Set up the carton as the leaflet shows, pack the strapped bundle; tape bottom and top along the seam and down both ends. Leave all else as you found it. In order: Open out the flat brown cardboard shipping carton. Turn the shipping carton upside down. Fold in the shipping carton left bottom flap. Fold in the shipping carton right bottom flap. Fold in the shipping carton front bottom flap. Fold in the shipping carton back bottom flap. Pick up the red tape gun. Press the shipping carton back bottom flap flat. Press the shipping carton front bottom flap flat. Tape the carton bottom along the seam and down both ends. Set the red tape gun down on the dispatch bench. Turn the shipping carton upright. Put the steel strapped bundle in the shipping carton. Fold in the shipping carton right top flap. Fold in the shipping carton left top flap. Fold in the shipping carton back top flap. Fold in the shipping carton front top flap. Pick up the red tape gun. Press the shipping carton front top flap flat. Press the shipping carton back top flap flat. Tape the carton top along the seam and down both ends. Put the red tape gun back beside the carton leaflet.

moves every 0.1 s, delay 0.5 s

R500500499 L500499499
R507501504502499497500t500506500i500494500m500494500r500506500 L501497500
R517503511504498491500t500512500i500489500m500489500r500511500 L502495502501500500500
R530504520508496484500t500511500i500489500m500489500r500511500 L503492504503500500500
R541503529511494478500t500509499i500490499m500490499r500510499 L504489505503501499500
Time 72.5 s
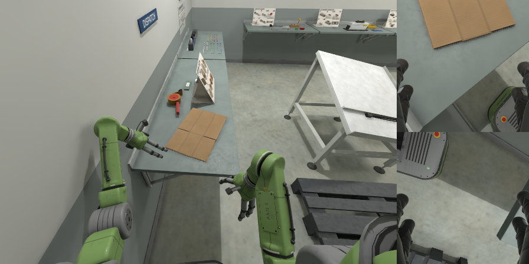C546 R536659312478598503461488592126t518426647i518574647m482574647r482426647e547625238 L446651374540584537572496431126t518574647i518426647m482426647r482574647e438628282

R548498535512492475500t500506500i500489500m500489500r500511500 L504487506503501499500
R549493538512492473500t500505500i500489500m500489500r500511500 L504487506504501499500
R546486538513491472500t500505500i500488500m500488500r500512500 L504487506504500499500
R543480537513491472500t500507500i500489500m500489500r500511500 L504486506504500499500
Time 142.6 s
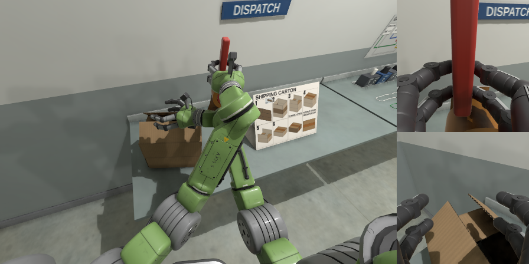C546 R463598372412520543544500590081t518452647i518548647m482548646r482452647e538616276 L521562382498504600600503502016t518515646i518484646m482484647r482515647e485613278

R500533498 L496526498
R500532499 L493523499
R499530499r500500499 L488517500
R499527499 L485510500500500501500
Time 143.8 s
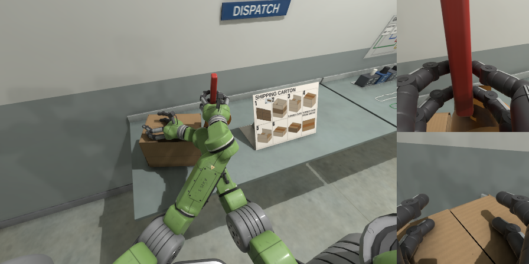C546 R451620381415515550551500586081t518452646i518548647m482546647r482454646e533623279 L515588383498503600599511501016t519514645i518482646m482487646r482518647e474628270

hold
Rm500508500 Li499537481m499519490r499452476
L494499500500499506500
Rm500509499r500496499 L493499502500498500500
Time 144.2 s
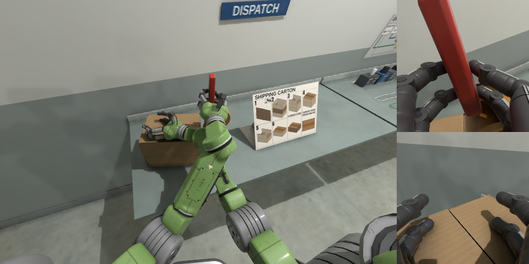C546 R451620381415515550551500586081t518452646i518548647m482545647r482453647e532623279 L513588383498503600595532501017t520512645i518480646m482493645r482526648e473627270

L493499504500498494500
Rm500510499 L495500506501498490500
L496500506502498487500
Rm500510499r500495500 L497499505502498485500t498481491i500538480m500524487r500455476
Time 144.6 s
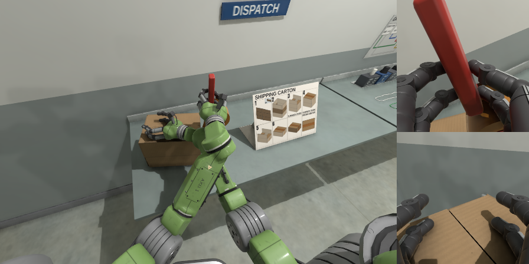C546 R451620381415515550550500586081t518452646i518548647m482545647r482453647e532623279 L513588383498503600594533501017t520512645i518479646m482493645r482527648e472628270

Rr500494500 L498498504501498487500i500539479m500527485r500456474
Rm500510499 L499499502500499499500m500530484r500457474
L499499500499500511500
Rm500511499r500493500 L498498499499500517500i500536480m500531483r500460476
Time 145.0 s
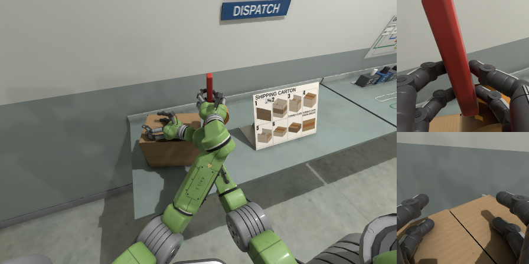C546 R451620381415515550551500586081t518452646i518548647m482546647r482454646e533623279 L512588384496503600598518503016t520512645i518480646m482489646r482522648e473628271

L497497499499499518500
Rr500493500 L495492499499499514500t500482491m500527486
Rm500512499 L492486499499499510500m500525487
Rr500493500 L490482499500499509500
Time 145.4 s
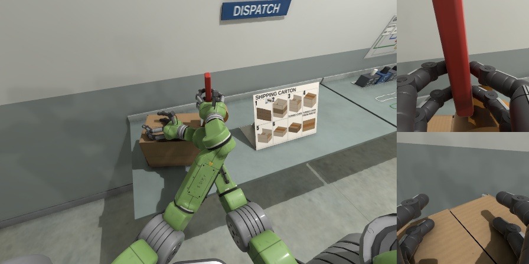C546 R451620380415515550550500586081t518452646i518548647m482547646r482454646e533623279 L511588386494502600600506505016t518513645i518481646m482486647r482518647e474628272

L488482499500499508500i500538480m500522488
Rm500512499 L484485499500499503500
L480488498500499499500
L477490498500499497500
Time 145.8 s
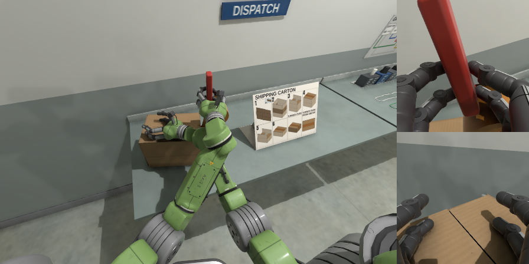C546 R451620380415515550550500586081t518452646i518548647m482547646r482453647e533623279 L511586385494502600597524505017t519512645i518479647m482491646r482523648e474627272

L476489499500499496500
Rm500510499r500495499 L476490499500499497500
L476493499501499497500i500538479m500520489r500453474
L476495498501499498500
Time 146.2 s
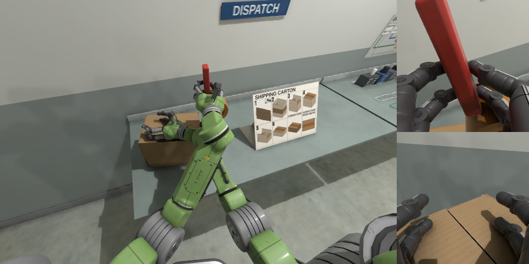C546 R451620380415514550550500586081t518452646i518548647m482549647r482451647e532623279 L508580385495502600597522505017t519512645i518479647m482491646r482525648e474625273

Rm500509499r500495499 L476496499500499498500
Rr500495499 L478500500499499497500
L479502500500499495500
Rm500508499 L482507500499499494500
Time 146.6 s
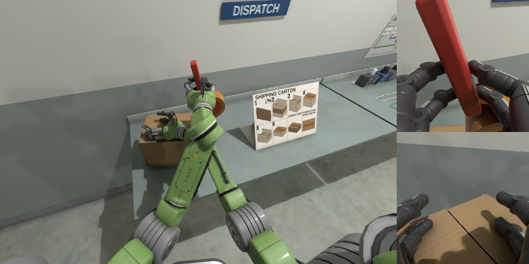C546 R451620380415515550550500586080t518452646i518548647m482549647r482451647e533623279 L502576385495502600599510504017t519512645i518479647m482491646r482525648e471625274

L483509500499499494500i500539478m500525487
Rm500506499 L478510500499500494500
L473510500500500494500i500538479
Rm500506500r500495500 L480509501
